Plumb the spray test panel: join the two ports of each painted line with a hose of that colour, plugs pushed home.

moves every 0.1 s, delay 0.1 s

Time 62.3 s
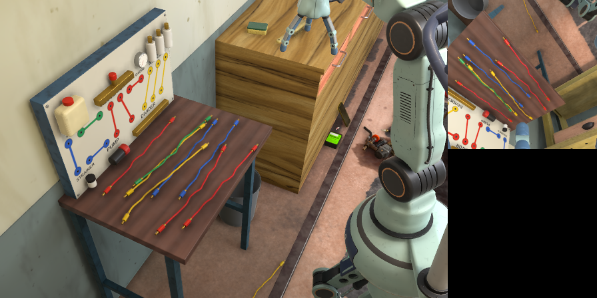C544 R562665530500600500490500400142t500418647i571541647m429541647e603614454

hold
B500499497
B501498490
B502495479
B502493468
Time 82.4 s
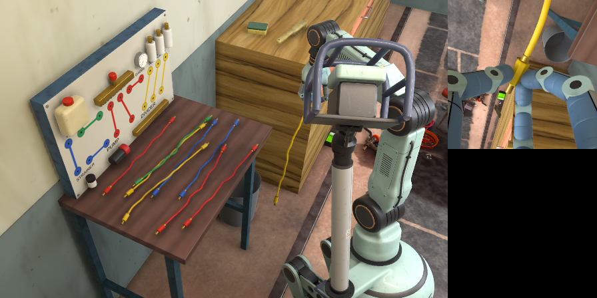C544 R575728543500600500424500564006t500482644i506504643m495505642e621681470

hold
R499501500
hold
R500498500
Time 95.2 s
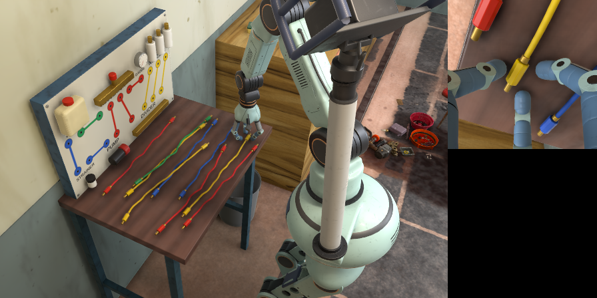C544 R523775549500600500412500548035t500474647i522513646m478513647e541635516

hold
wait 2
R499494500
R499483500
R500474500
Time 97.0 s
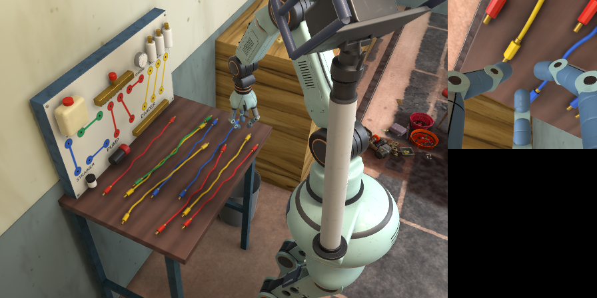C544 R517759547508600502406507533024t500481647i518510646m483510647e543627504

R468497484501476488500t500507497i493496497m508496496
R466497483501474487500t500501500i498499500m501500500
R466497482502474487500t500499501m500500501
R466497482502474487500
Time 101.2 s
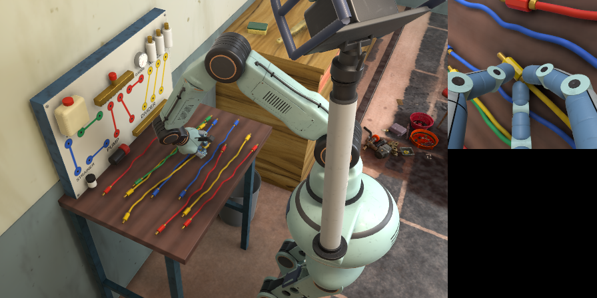C544 R482775531539578549451562439009t500482647i509503646m490503646e505653490

hold
hold
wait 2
R500499500
R500495500
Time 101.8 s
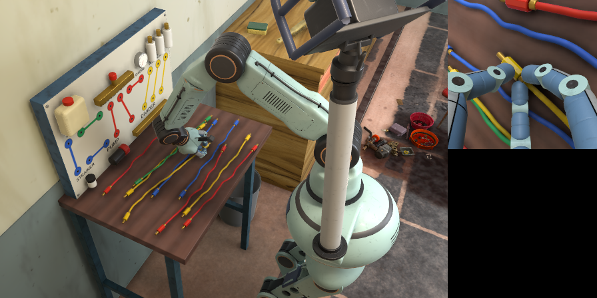C544 R482775531539578549451562439009t500482647i509503647m490503647e505653490

R501490500i499501500
R500485501499499501500
R496480508498495506500
R493477516497490511500
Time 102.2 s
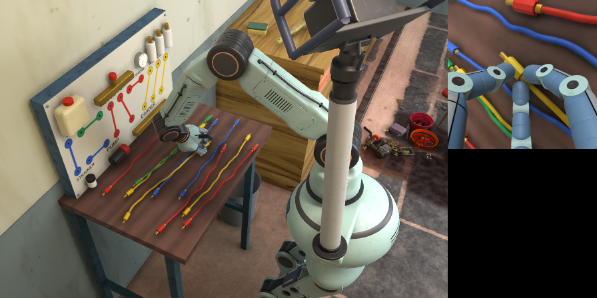C544 R482770532537580548451561437010t500482647i509504647m490504647e509647490

R492478523496485515500
R491480526495483518500
R490482526495483519500
R490483526495483519500
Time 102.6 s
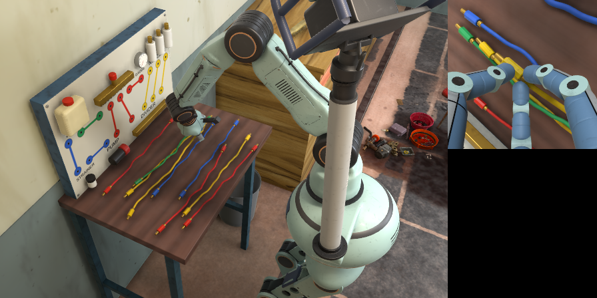C544 R477760543501589546455542421010t500482647i509504647m490504647e523635493

R491484525495483519500
R491483525496482519500
R492482525496481520500
R492481525495481521500
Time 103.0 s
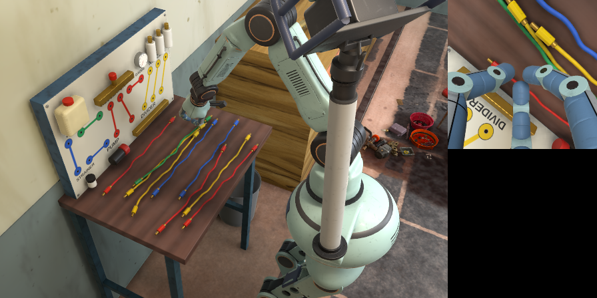C544 R472754552470588537466527410009t500482647i508504647m490504647e534629499

R493480526495480522500
R493478527495480523500
R494478527495479524500
R495478525496479524500
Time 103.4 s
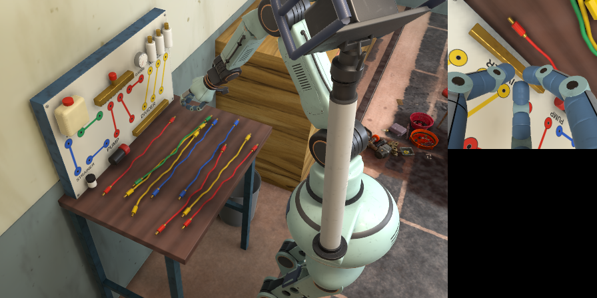C544 R468745562435574516488511401009t500482647i508504647m490504647e541631511

R496478524496480524500
R497477524495480524500
R498478524495479524500
R497478524496479524500
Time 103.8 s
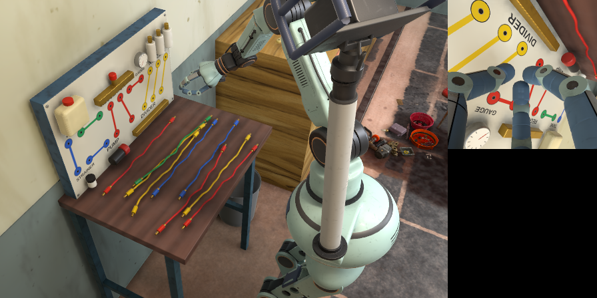C544 R465734571413548488516505401009t500482647i508504647m490504647e544643527

R492478525496480524500
R487480524496482521500
R481489520497489514500
R478497514
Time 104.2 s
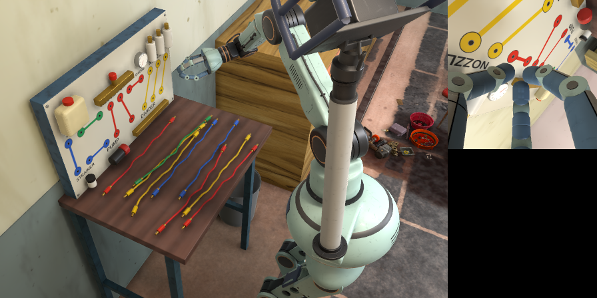C544 R462724581410518461541508409009t500482647i508504647m490504647e543662542

R482500507
R490500504
R495500502
hold
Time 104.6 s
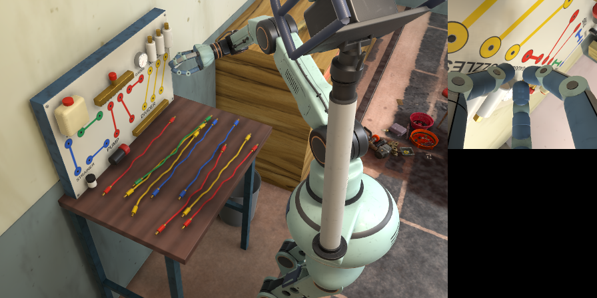C544 R455724584410516459542508410009t500482647i508504647m490504647e541666543

hold
R500500500
R500500500i507505500m494505500
R500502496502498501500
R499504489505496502500m495504500
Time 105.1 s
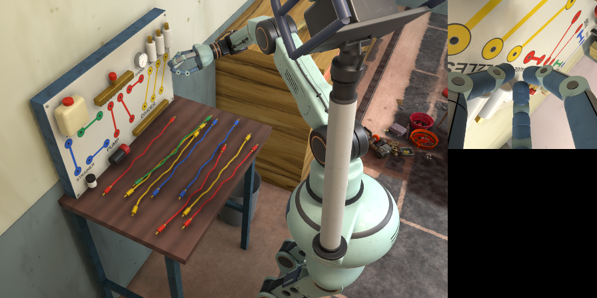C544 R455724584410515459542509410013t500482647i511506647m488506647e541667543

R499507479510492503500
R499510470514489505500
R498513462517486507500
R498515456520483508500
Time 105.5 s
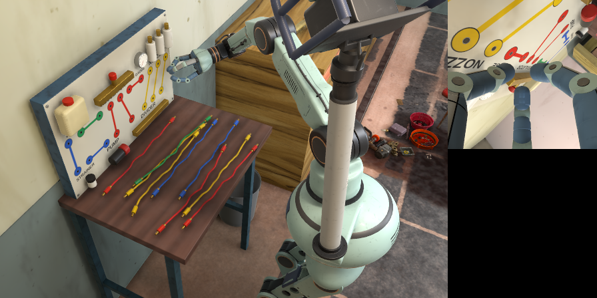C544 R455728573415517451552526419019t500482647i515509647m485508647e538665540

R498516454522482508500
R498516453522482508500
R498516453522481508500
R498516453521481508500
